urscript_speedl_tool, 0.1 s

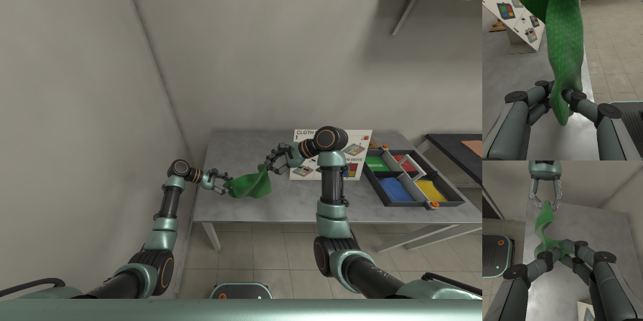R 113 480 399, -60 77 24, 0 -30 96, 0, tips 0 -10 146, 12 7 148, -12 4 147. L -47 619 391, 82 57 8, -1 15 -99, 0, tips 0 6 143, 12 -7 145, -12 -7 145. Base. Head 0 49. Camera 1610, 0 75 66, 100 0 0

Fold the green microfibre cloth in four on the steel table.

speedl(in_tool([-0.017, -0.105, 0.011, 0.02, 0.04, 0.04]), a=5) # right
rq_move(255) # right
set_thumb([0.000, 0.000, 0.000]) # right
set_index([0.000, 0.000, 0.000]) # right
set_middle([0.000, 0.000, 0.000]) # right
speedl(in_tool([-0.005, 0.086, -0.055, 0.08, -0.26, 0.03]), a=5) # left
rq_move(255) # left
set_thumb([0.000, 0.000, 0.000]) # left
set_index([0.000, 0.000, 0.000]) # left
set_middle([0.000, 0.000, 0.000]) # left
set_base([0.000, 0.000, 0.00])
set_head([0.00, 0.00])
